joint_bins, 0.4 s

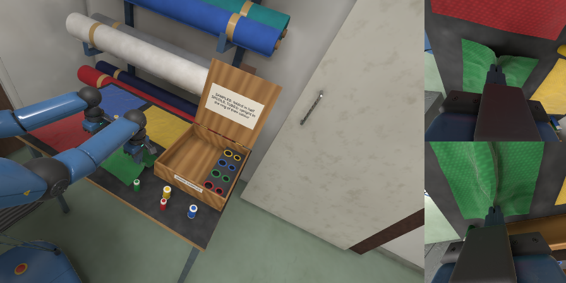R joints -20 36 55 0 -89 -86, 615 -22 51, 3 1 -100, 96 28 4, 2. L joints -6 19 82 -1 -99 112, 559 170 50, 4 1 -100, 96 28 4, 2. Torso joints 715. Base. Camera 293 -526 753, 65 37 -67, 65 -73 22

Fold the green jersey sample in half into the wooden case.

128 120 169 128 103 128 0 127 127 157 125 107 128 0 128 128 128 128
